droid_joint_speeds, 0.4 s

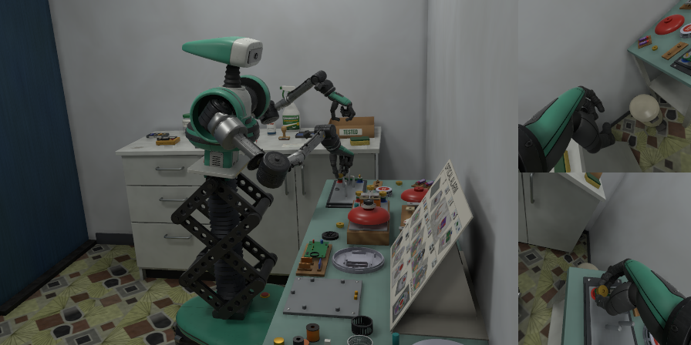R joints 59 28 -65 109 53 -67 9, 442 57 45, 0 1 -100, 49 87 1, 17, tips 17 32 124, 24 64 125, 6 65 125, -10 41 57, -22 41 52. L joints 2 65 27 127 68 -86 19, 432 363 192, 0 0 -100, -100 9 0, 12, tips 18 -28 106, 18 -66 108, 6 -43 74, -9 -40 66, -22 -39 59. Torso joints 238. Base. Camera 647 -1959 648, -25 93 -28, 97 24 -7

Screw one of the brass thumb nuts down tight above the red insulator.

[0.20, -0.14, 0.00, -0.56, 1.14, -0.10, -1.81, 0.76, 0.000, -0.017, 0.003, 0.001, 0.011, 0.001, -0.001, 0.015, 0.003, 0.000, 0.000, 0.000, -0.001, -0.003, 0.003, 0.00, 0.00, 0.00, 0.00, 0.00, 0.00, 0.00, 0.87, 0.000, 0.000, 0.000, 0.000, 0.000, 0.000, 0.000, 0.000, 0.000, 0.000, 0.000, 0.000, 0.000, 0.000, 0.000, 0.000, 0.000, 0.000, 0.000]
